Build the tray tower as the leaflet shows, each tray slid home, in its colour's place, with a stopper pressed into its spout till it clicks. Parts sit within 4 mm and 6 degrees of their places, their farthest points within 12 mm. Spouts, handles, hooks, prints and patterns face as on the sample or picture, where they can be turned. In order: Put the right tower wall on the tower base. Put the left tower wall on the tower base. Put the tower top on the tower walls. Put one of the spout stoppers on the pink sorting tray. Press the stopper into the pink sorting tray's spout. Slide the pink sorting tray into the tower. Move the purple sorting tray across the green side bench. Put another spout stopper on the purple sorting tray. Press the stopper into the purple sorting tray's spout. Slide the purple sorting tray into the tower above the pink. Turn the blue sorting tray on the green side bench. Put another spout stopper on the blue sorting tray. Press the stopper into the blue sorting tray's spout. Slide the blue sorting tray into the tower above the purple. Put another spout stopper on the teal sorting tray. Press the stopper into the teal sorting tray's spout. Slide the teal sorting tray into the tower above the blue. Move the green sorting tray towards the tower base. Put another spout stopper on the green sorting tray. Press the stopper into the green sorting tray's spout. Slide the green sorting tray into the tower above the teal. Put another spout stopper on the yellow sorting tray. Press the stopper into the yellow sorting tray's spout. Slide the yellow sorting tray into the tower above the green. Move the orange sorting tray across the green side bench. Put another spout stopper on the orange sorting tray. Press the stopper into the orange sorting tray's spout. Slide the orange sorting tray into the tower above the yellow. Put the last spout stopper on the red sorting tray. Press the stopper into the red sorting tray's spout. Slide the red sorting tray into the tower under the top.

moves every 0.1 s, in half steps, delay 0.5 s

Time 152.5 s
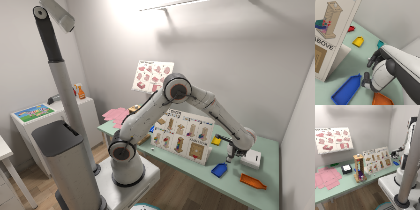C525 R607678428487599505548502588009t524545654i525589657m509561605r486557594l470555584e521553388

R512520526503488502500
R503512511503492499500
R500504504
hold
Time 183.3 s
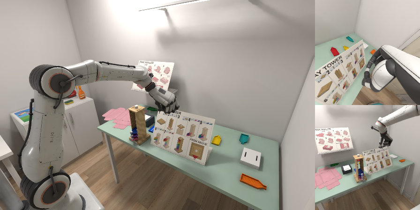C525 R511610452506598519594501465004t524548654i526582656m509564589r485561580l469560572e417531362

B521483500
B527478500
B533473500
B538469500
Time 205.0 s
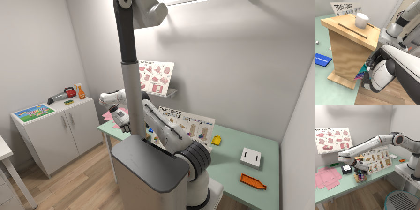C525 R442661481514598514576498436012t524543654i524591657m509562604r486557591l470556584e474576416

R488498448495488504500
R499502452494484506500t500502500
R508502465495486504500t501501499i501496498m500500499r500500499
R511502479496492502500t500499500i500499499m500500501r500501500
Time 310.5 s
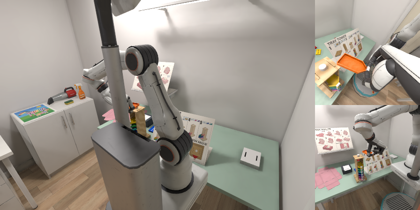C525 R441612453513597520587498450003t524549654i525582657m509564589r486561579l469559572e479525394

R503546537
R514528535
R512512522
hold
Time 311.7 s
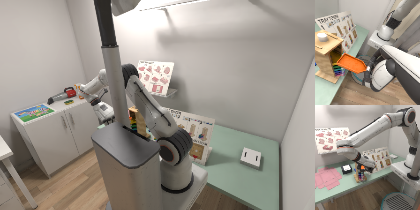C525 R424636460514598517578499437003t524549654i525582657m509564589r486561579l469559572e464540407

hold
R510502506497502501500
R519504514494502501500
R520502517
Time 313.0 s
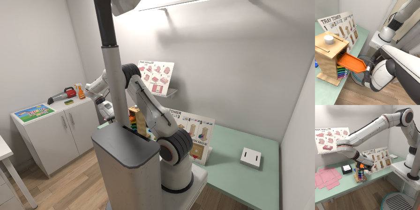C525 R429637465514598514577498437003t525549654i526582656m509564589r486561579l469559572e466540410

R504498500
R513500513
R525500528499500502500
R535502538
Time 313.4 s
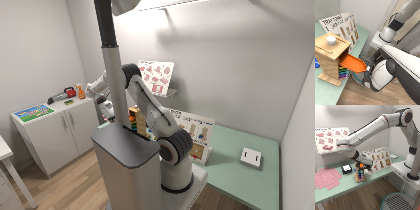C525 R431638467514598514577498437003t525549654i526582656m509564589r486561579l469559572e466541410

R539502543
R535500538
R527500529
R521500520
R515500514t502510496i502489494
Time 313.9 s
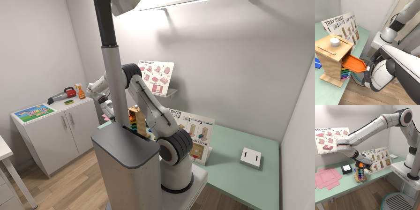C525 R433638470513598514578498437003t525549654i526582656m509564589r486561579l469559572e467541411

R511500509t501503499i501496498
Rt500499500i500501500
R502500501t500499500
Rt500498500i500502500
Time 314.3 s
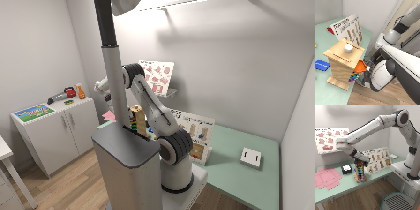C525 R441638479513598513577498437003t525549654i526582656m509564589r486561579l469559572e470542416

Rt500498500i500502500
Rt500494500i499507500m500499503r500499502l500499502
Rt500496500m500499508
Rt500499500i499504500m500498510r500497508l501497507
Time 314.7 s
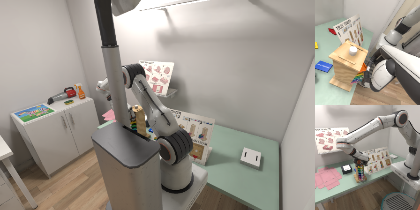C525 R442639480513598514577499437005t525547654i526583657m509564589r486561579l469559572e470542416

Rm500499510r500498506l501498505
R496498491t499499500i499502499m499500507r500496506l501497505
R487496480m499501505r500498505l501498504
R476494466502498501500i500501500
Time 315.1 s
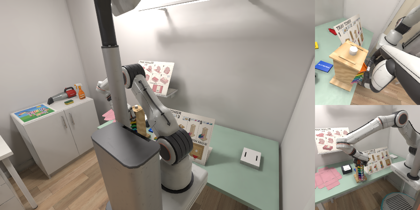C525 R442639481513598514578499437011t525543654i525589657m509563591r486560581l469558573e470542416

R470494458500494500500r500500503l501500502
R468490457497488501500m500500501r500501502l500501502
R468486457496478502500r500501502
R470478458495470504500
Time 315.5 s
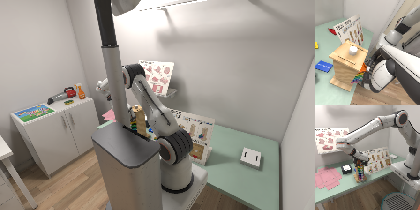C525 R441639480513598514578499437013t524542654i524592656m509562603r486556589l469555580e470542415

R472468459492466505500l500501501
R477456465493466503500
R484446476493466503500
R494440487493466503500l501500500
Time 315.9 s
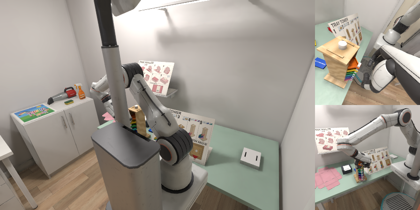C525 R435637472512598514581499441015t524541654i525593657m509562605r486556592l470554583e468540411

R504442498493466500500
R508452503494472499500
R507464504496482500500
R507480504498490499500
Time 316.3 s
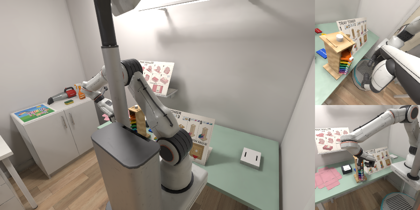C525 R428631463506599512593499463015t524541654i525593657m509562605r486557593l469555585e469534403

R505492503500496500500
hold
hold
hold
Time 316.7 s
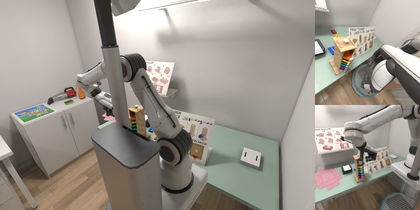C525 R428618462502600508599499489015t524541654i525593657m509562605r486557593l470556585e475528396

B500504500
B499513500
B497526500
B496539500
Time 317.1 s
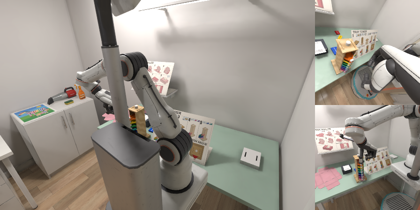C525 R428616462502600508600499492015t524541654i525593657m509562605r486557593l470556585e475528396

B495549500
B494556500
B494559500
B494560500
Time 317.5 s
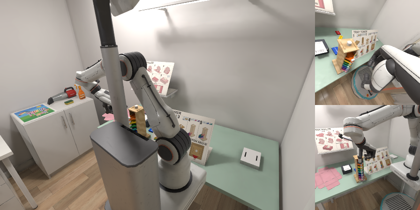C525 R424616466501600508600499492015t524541654i525593657m509562605r486557593l470556585e470528399

B494556500
B495550500
B496540500
B497529500
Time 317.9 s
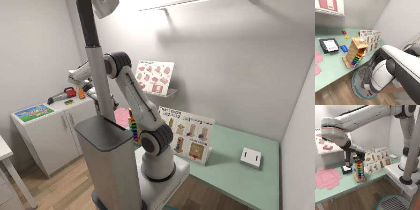C525 R404616480502600508600499492015t524541654i525593657m509562605r486557593l470556585e451528413

B498516500
hold
R504498498
hold
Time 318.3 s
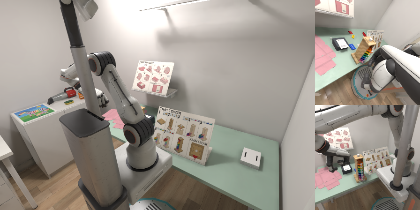C525 R385616493502600508600499492015t524541654i525593657m509562605r486557593l470556584e433528426

hold
hold
hold
hold
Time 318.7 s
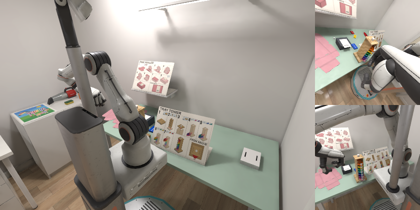C525 R382616494502600508600499492015t524541654i525593657m509562605r486557593l470556585e429528428

R506482506500494500500
R508466514497486501500
R512454522494476501500
R518448528493470500500
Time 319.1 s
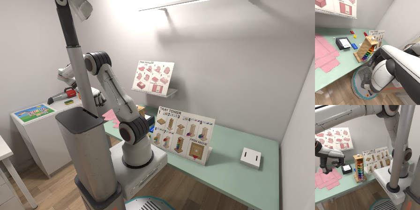C525 R382616495502600508600499492015t524541654i525593657m509562605r486557593l470556584e429528428

R521442530494466499500
R524440534494464499500
R526444533494464499500
R530444535495464497500
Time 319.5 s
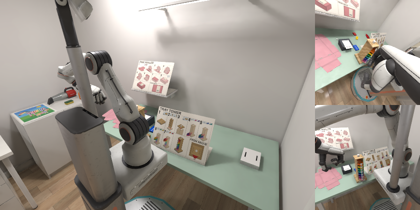C525 R383610498501600506600499502015t524541654i525593657m509562605r486557593l470556585e432526427

R534448536495464497500
R536450537495464497500
R540454537497464498500
R542456535497464498500
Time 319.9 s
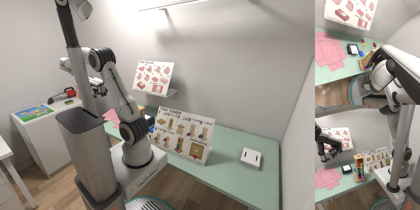C525 R388598505500600500596500529015t524541654i525593657m509562605r486557593l470556585e438523425

R545460538496464495500
R548466537496466495500
R552472537498464496500
R555476537498464496500
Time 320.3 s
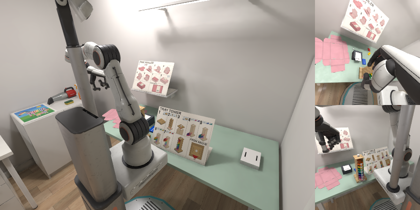C525 R395587513503600496584500555015t524541654i525593657m509562605r486557593l470556585e444520422

R556482535499464494500
R558490536499464494500
R560500533499464494500
R563506532499464494500
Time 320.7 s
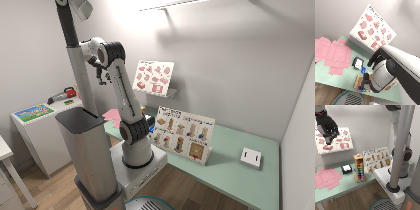C525 R406579521508599493565500576015t524541654i525593657m509562605r486557593l470556585e451517419

R561514531499466494500
R558522527500466496500
R558530524500464496500
R556536523501464494500
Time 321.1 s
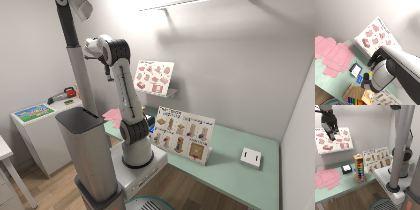C525 R419577529515599493541500591015t524541654i525593657m509562605r486557593l470556585e458516415

R553542521501464494500
R549548519501466494500
R549552516503464495500
R545554514503464495500
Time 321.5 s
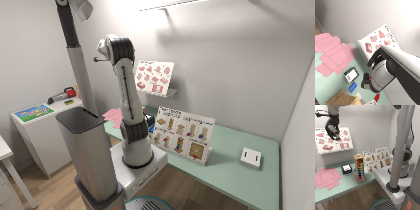C525 R432581536521598496515501599015t524541654i525593657m509562605r486557593l470556585e463515411

R544558513503464495500
R539562513503464495500
R535562512503466495500
R531560510502468497500
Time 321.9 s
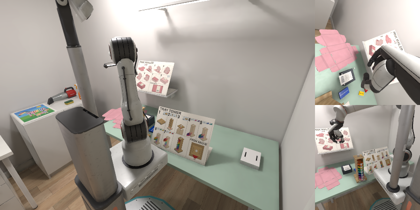C525 R442590541526596501491501600015t524541654i525593657m509562605r486557593l470556585e465515410

R527554510504472498500
R525550509504474498500
R522546507504476498500
R517542506504480498500
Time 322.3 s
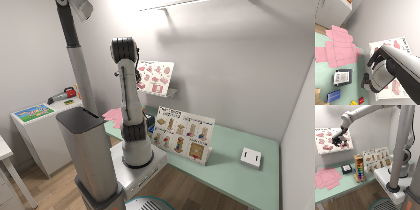C525 R452604546530595512461501592015t524541654i525593657m509562605r486557593l470556585e466515411

R516540505502480497500
R516538505502480497500
R515536507503480499500
R516538508503480499500
